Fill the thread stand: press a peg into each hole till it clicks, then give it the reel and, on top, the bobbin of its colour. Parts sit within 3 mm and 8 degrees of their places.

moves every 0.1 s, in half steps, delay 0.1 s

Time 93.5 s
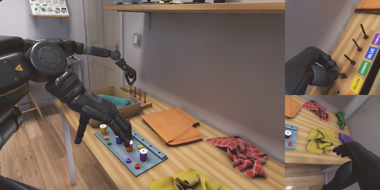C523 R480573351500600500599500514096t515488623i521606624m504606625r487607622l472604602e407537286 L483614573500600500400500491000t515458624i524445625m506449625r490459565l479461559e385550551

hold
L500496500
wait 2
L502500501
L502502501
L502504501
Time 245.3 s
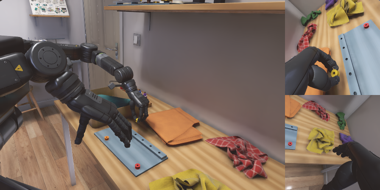C523 R480573351500600500599500515096t515488623i521606624m504606625r487607622l472604602e407537286 L499616459500600500418500558013t515468625i524442626m507439625r490458559l478460554e423552527

L482480616500484500500
L482480616500482500500
L481480613502484501500
L482480616502484501500e441484545
L483480614500484500500e441484541
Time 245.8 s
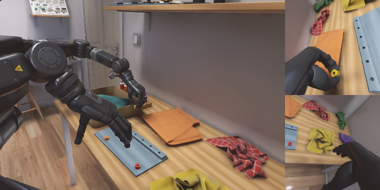C523 R480573351500600500599500514096t515488623i521606624m504606625r487607622l472604602e407537286 L495611488500600500411500546013t515468625i524442626m507439625r490458559l478460554e409549540

L481482613500484500500e444488535
L483480614500482500500
L482480611500484500500
L484480612500484500500
L483480614499484502500
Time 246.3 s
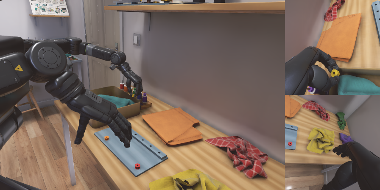C523 R480573351500600500599500514096t515488623i521606624m504606625r487607622l472604602e407537286 L491607515500600500406501533013t515468625i524442626m507439625r490458559l478460554e395547548

L483480614502482501500
L483480614502482501500e465490513
L481482613500484500500e466490511
L483480614500484500500
L483482614500484500500
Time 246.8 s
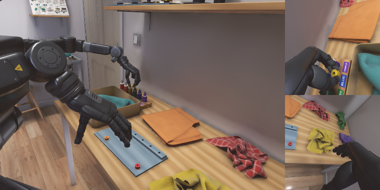C523 R480573351500600500599500514096t515488623i521606624m504606625r487607622l472604602e407537286 L487602544500600499402500519013t515468625i524442626m507439625r490458559l478460554e386546551

L484480612500484500500
L483490609500484500500
L484504603502484501500
L488522585503486499500
L491538559
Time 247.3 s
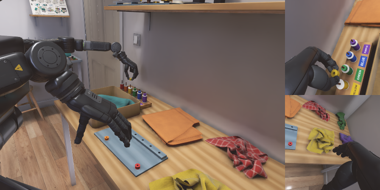C523 R480573351500600500599500514096t515488623i521606624m504606625r487607622l472604602e407537286 L483602570500600499400500505013t515468625i524442626m507439625r490458559l478460554e386547551

L495542529500496500500
L498534512500498500500
L499520502e501500498
hold
hold
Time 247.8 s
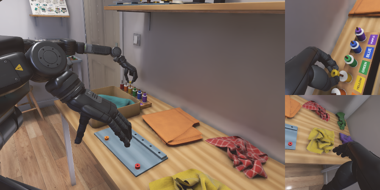C523 R480573351500600500599500514096t515488623i521606624m504606625r487607622l472604602e407537286 L483610574500600500400500504013t515468625i524442626m507439625r490458559l478460554e387549551

hold
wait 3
L499498497
L500498496
hold
Lt502493498
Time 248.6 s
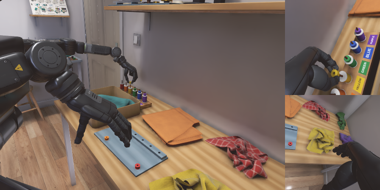C523 R480573351500600500599500514096t515488623i521606624m504606625r487607622l472604602e407537286 L483610573500600500400500504013t515468625i524442626m507439625r490458559l478460554e387549551

hold
hold
L498502499
L496506498
L496512498
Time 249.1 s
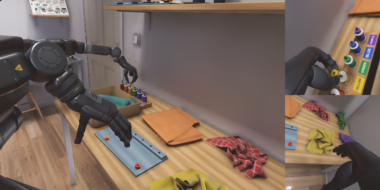C523 R480573351500600500599500514096t515488623i521606624m504606625r487607622l472604602e407537286 L483610573500600500400500504013t516468624i524442626m506439625r490458559l478460554e387549551

L498516499
L500524500
L500530500
L500526500
L500516500
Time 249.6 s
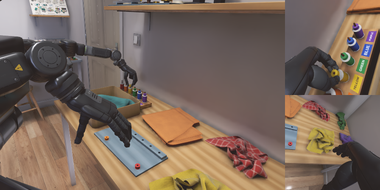C523 R480573351500600500599500514096t515488623i521606624m504606625r487607622l472604602e407537286 L483617573500600500400500504013t516468624i524442626m506439625r490458559l478460554e388552550

L498506499
hold
hold
hold
L501498498500498500500t500497499i499503499m500501500
Lt500501500i500501500m500501500
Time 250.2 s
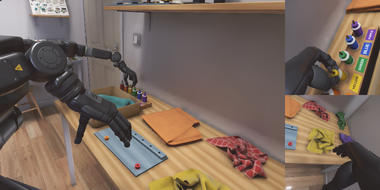C523 R480573351500600500599500514096t515488623i521606624m504606625r487607622l472604602e407537286 L482618573500600500400500504013t516468624i524442626m506439625r490458559l478460554e388552550

L501498498500496500500i500499500m500499500
Lt500501500i500498500m500498500
L498496499500496500500t500502500i500497500m500497500
L498496499500496500500t500503500i500497500m500497500
L498490499t500508500i500489500m500492500r500500502l500500502
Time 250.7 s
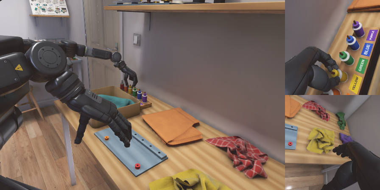C523 R480573351500600500599500514096t515488623i521606624m504606625r487607622l472604602e407537286 L483618573500600500400500501018t515471624i524439626m507437625r490458559l478460554e387552550

L498482499t500508500i500488499m500491500r500502503l500500503
L498464499t500505500r500503504
L498444495r500502503
L496426475i499499500r500500502l500500502
L492426448r500500502
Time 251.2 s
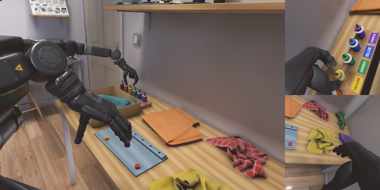C523 R480573351500600500599500514096t515488623i521606624m504606625r487607622l472604602e407537286 L483610573500600500400500500036t515479625i524427625m507428625r490461563l478460557e385548552

L487446415r500500502
L483474395500498500500r500499502l501501502e467480509
L482496383
L484506379r500499501
L484512379
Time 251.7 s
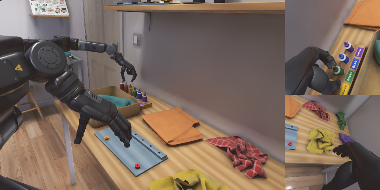C523 R480573351500600500599500514096t515488623i521606624m504606625r487607622l472604602e407537286 L479601550500600500400500499036t515479625i523427625m507428625r490460566l479461560e377545554

L483512381499498502500
L481510380
L481510380
L483512381498498499500e532500492
L483512381
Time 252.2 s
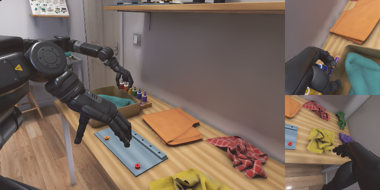C523 R480573351500600500599500514096t515488623i521606624m504606625r487607622l472604602e407537286 L475605521500600500400500498036t515479625i523427625m507428625r490460566l479461560e380545553

L483510381
L481512380499498502500
L483510381
L483512381500498500500e576510469
L483510381e583510461
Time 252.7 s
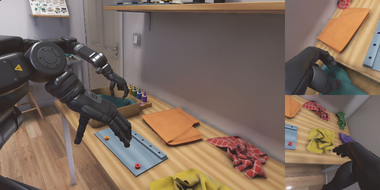C523 R480573351500600500599500514096t515488623i521606624m504606625r487607622l472604602e407537286 L471608492500600500400500496036t515479625i523427625m507428625r490460566l479461560e395548548

L483510381500498500500e587514454
L481510380e591518443
L481512380e592522432
L482516383500498500500e591522427
L483522386e586526417
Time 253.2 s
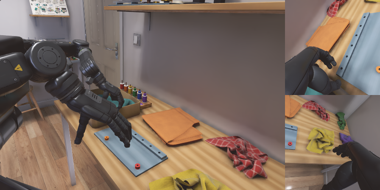C523 R480573351500600500599500514096t515488623i521606624m504606625r487607622l472604602e407537286 L467611462500600500400500495036t515479625i523427625m507428625r490460566l479461560e417552533

L484540400
L486560417
L491572450
L495568479
L496554498e499528490
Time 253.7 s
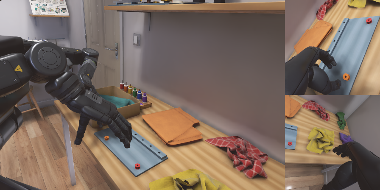C523 R480573351500600500599500514096t515488623i521606624m504606625r487607622l472604602e407537286 L464623442500600500400500494036t515479625i523427625m507428625r490460566l479461560e428563518

L497536501
L499516502
hold
L499500502
hold
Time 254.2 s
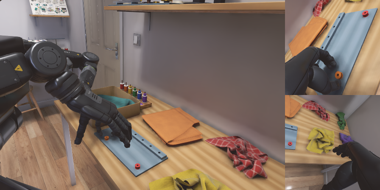C523 R480573351500600500599500514096t515488623i521606624m504606625r487607622l472604602e407537286 L464630442500600500400500495036t515479625i523427625m507428625r490460566l479461560e427565518

hold
hold
hold
L498498504
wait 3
L497512501t500497500i500503500m500503500
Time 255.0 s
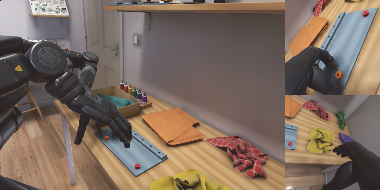C523 R480573351500600500599500514096t515488623i521606624m504606625r487607622l472604602e407537286 L464630442500600500400500495036t515479625i523427625m507428625r490460566l479461560e427565518

L497526501t500495500i500505500m500505500
L497526501t500495500m500505500
L499514502t500495500i500505500m500505500
Lt500495500i500505500m500505500
L497502501t500495500i500505500m500505500
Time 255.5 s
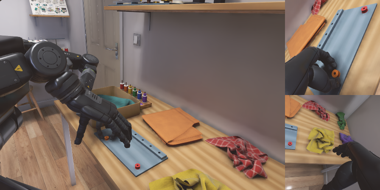C523 R480573351500600500599500514096t515488623i521606624m504606625r487607622l472604602e407537286 L464635442500600500400500495023t515472625i523434625m507435626r490460566l479461560e427568517

Lt500496500i500505500m500506500
Lt500496500i500505500m500506500
Li500505500m500503500
Lt499500500i500505500m500500499
L499498502t500496499i500501500m500503499
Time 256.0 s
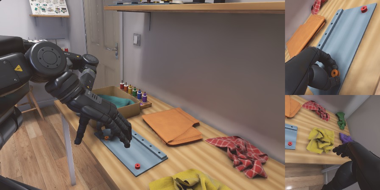C523 R480573351500600500599500514096t515488623i521606624m504606625r487607622l472604602e407537286 L463635442500600500400500495015t515470625i524441626m507439626r490460566l479461560e427568517

L499492502t500493498i500502499m500505498r500500498l500500498
L499482502i500501499m500504499r500500497
L499466502i500502499m499504499l500500497
L499446502r500500497e507468504
L500426512r500499498l500499498e503454515
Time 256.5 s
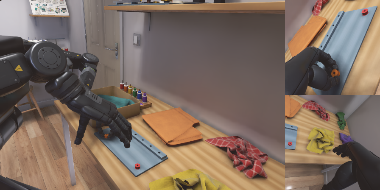C523 R480573351500600500599500514096t515488623i521606624m504606625r487607622l472604602e407537286 L463629442500600500400500494014t515469625i524441625m506440626r490460563l479461557e427565518

L502410529e493442533
L502416558500498500500e472444555
L505434587e448450574
L506458606t501493498i499503499m500505498r499499499l500500499e427462583
L507474616e414470583
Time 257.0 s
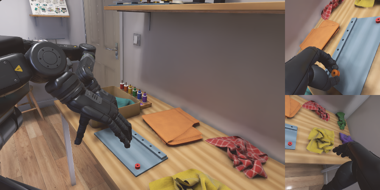C523 R480573351500600500599500515096t515488623i521606624m504606625r487607622l472604602e407537286 L465612457500600500400500494013t515468625i524441625m506440626r490459561l478460556e418553532

L507482616e408476575
L507484616500498500500r500500499e407480565
L507486616l501500499e407482556
L509486617e408482547
L509486617r500500499
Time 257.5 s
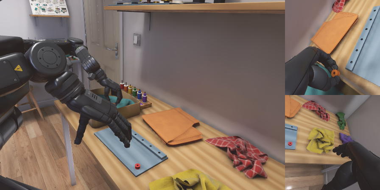C523 R480573351500600500599500514096t515488623i521606624m504606625r487607622l472604602e407537286 L467608486500600500400500493013t516469624i524441625m506440626r490459560l479460554e396548548

L509484617500498500500
L507486616
L507486616
L507486616
L509486617500498500500
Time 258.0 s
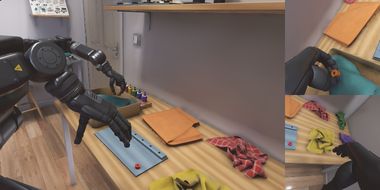C523 R480573351500600500599500514096t515488623i521606624m504606625r487607622l472604602e407537286 L469605514500600500400500492013t516469624i524441625m506440626r490459559l479460554e377546553

L509486617
L507486616
L507486616
L508486614
L508486614
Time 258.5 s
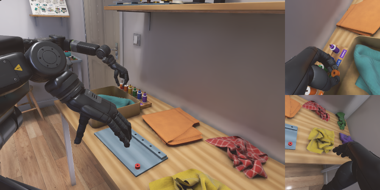C523 R479573351500600500599500514096t515488623i521606624m504606625r487607622l472604602e407537286 L471602543500600499400500491013t516468624i524441625m506440626r490459559l479460554e370545555

L509484617501498498500e502492501
L510484615
L510486615
L508498610502500501500
L506512606
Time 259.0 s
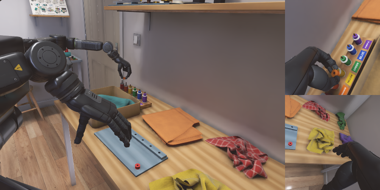C523 R479573351500600500599500514096t515488623i521606624m504606625r487607622l472604602e407537286 L473599571500600499400500490013t516468624i524441625m506440626r490459559l479460554e373544554

L506526585
L503542557
L502544530503498499500
L500536512
L499520502500500500500
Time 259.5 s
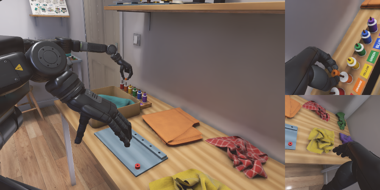C523 R480573352500600500599500514096t515488623i521606624m504606625r487607622l472604602e407537286 L474608585500600500401500489013t516468624i524441625m506440626r490459559l479460554e380548553

L499508497
L499502497500500500500
hold
hold
hold
hold
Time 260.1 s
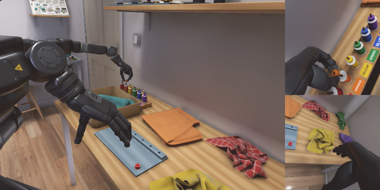C523 R480573351500600500599500514096t515488623i521606624m504606625r487607622l472604602e407537286 L474610585500600500401500490013t516468624i524441625m506440626r490459559l479460554e381548553

L499496497
hold
L499496497
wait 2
L499500497
L499504497
L499512497
L501516498
L500524500
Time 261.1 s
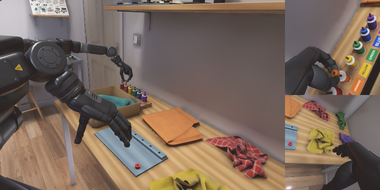C523 R480573351500600500599500514096t515488623i521606624m504606625r487607622l472604602e407537286 L474612584500600500401500490013t516468624i524441625m506440626r490459559l479460554e381549553

L500530500
L498528499
L500516500e505500498
L498506499
hold
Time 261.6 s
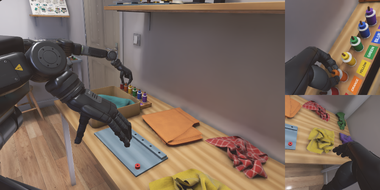C523 R480573352500600500599500514096t515488623i521606624m504606625r487607622l472604602e407537286 L474618584500600500401500490013t516469624i524441625m506440626r490459559l479460554e382550552

L498498499
Lt499493499
hold
hold
Lt500497499i500502499m500502499
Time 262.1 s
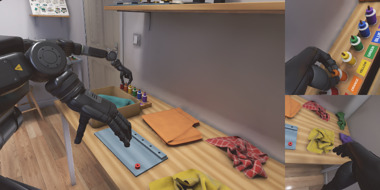C523 R480573351500600500599500514096t515488623i521606624m504606625r487607622l472604602e407537286 L474618584500600500401500490013t515469625i524441625m506440626r490459559l479460554e382550552

L501498498500502500500t501500499i500499500m500499500
L501498498500504500500t501501499
L500498500500504500500t500502500i500498500m500498500
L498498499500504500500t500502500i500497500m500498500
L498498499500504500500t500503500i500496500m500496500
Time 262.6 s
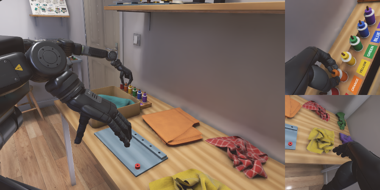C523 R480573351500600500599500514096t515488623i521606624m504606625r487607622l472604602e407537286 L474618585500600500400500492018t516471625i524439625m506438626r490459559l479460554e382551552

L499494497t500508500i500491500m500491500r500500502l500500502
L501486498i500490500m500490499r500500503
L501470498m500493499r500500504
L498450499l500500502
L502434480500502500500i500499500r500500502
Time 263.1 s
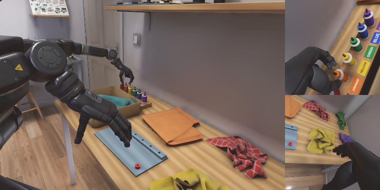C523 R480573351500600500599500514096t515488623i521606624m504606625r487607622l472604602e407537286 L474613584500600499400500493036t515479625i524428625m506428625r490459563l478460556e382549552

L505426453500504500500r500500502l500500502
L511440422500508500500
L515466399500508500500
L516492383500510500500r500501501l500501501
L518506380500510500500e500492500
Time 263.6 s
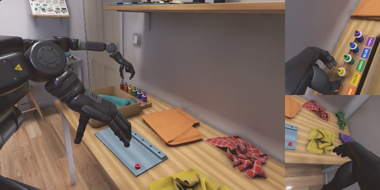C523 R479573351500600500599500514096t515488623i521606624m504606625r487607622l472604602e407537286 L477602565500600500400500499037t515479625i524427625m506428625r490459565l478460558e377546554

L516510379500512500500r500501501l501501501e510492499
L518510380500510500500
L517512377499510502500
L517512377500510500500
L516512379500512500500
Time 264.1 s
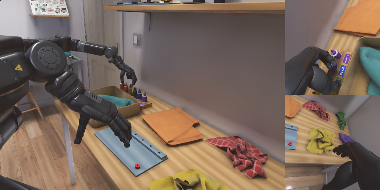C523 R480573351500600500599500514096t515488623i521606624m504606625r487607622l472604602e407537286 L481605536500600500400500508037t515479625i524427625m506428625r490460566l479461559e381545553

L518510380498512499500e546500487
L518510380498510499500e555498482
L518510380500510500500
L515512381500510500500
L515510381500510500500
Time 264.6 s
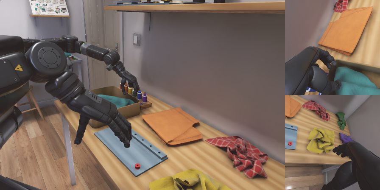C523 R480573351500600500599500514096t515488623i521606624m504606625r487607622l472604602e407537286 L486608506500600500401500517037t515479625i524427625m506428625r490460566l479461559e394546548

L515510381500510500500e568506467
L517510382500510500500e571502462
L517510382500510500500
L517510382498512499500
L518510380498512499500
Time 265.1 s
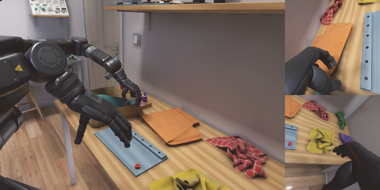C523 R480573351500600500599500514096t515488623i521606624m504606625r487607622l472604602e407537286 L490611477500600500403500526037t515479625i524427625m506428625r490460566l479461559e412548538

L515512381500510500500e571512437
L515510381500510500500e571510429
L516510383500510500500e566510425
L516510383498510499500e562514420
L515510381498510499500e558514415
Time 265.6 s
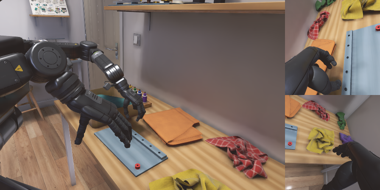C523 R480573351500600500599500514096t515488623i521606624m504606625r487607622l472604602e407537286 L495614447499600500406499534037t515479625i524427625m506428625r490460566l479461559e429551521

L515510381500510500500e552514410
L515510381500510500500e548514405
L514510382499510497500e542512402
L514512382499510497500
L516516388499510497500
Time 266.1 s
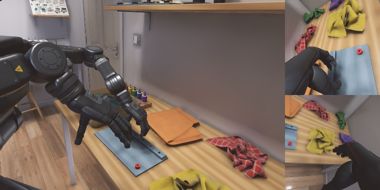C523 R480574351500600500599500514096t515488623i521606624m504606625r487607622l472604602e407537286 L499617417500600500409500542037t515479625i524427625m506428625r490460566l479461559e440554497

L514524391500510500500
L511538410500508500500
L509546434498506499500
L505546466
L501538487e492538477
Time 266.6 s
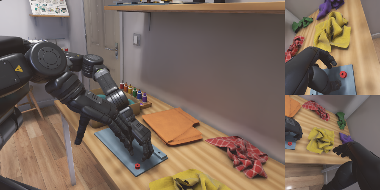C523 R480573351500600500599500514096t515488623i521606624m504606625r487607622l472604602e407537286 L502627397499600500412499548037t515479625i524427625m506427625r490460566l479461559e442562477

L499524497e492530489
L497510501
hold
hold
hold
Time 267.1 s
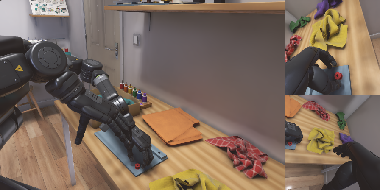C523 R480573351500600500599500514096t515488623i521606624m504606625r487607622l472604602e407537286 L502630397500600500412500548037t515479625i524427625m506427625r490460566l479461559e441565476

hold
hold
L498498504
L497498505
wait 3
L499510502t500496500i500503500m500503500e494518494
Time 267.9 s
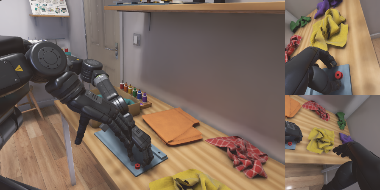C523 R480573351500600500599500514096t515488623i521606624m504606625r487607622l472604602e407537286 L502630397500600500412500547037t515479625i524427625m506427625r490460566l479461559e441565477

L498522504t500494500i500505500m500505500e489534494
L496524503e489532494
L496514503t499495500i500505500m500505500
Lt499495500i500505500m500505500
L497500501t500495500i500505500
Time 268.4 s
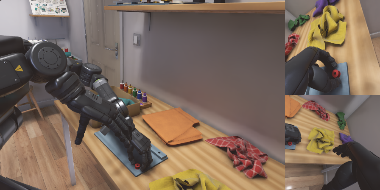C523 R480573351500600500599500514096t515488623i521606624m504606625r487607622l472604602e407537286 L502635397500600500412500548024t515472625i524433625m506433625r490460566l479461559e440571476

Lt500495500i500505500m500505500
Lt500495500i500505500m500505500
Lt500495500i500505500
Lt500498500i500501500m500501500
Lt501494498i499502499m500502499r500500499l500500499
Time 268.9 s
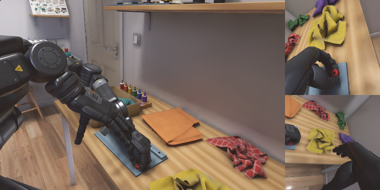C523 R480573351500600500599500514096t515488623i521606624m504606625r487607622l472604602e407537286 L502635397500600500412500547014t515468625i524440626m506439626r490460566l479461559e440571476

L499494502t501493498r500500497l500500497
L499484502t501491498i499505499m500504499
L497466510r500500497
L496448520t500493498m500505498r500500497l501499498
L491440545500496500500l501499498
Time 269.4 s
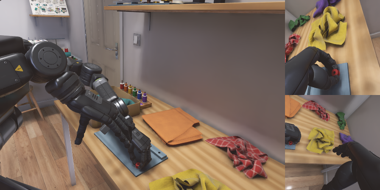C523 R480573351500600500599500514096t515488623i521606624m504606625r487607622l472604602e407537286 L501631398500600500412500547013t515467625i524439626m506439626r490460563l479461556e440568479

L484444575500492500500
L479456600500490500500t501492498r500499498l500499498e490474597
L478468611500488500500e481478601
L477476617500488500500e472482601
L478482616500488500500e463488596
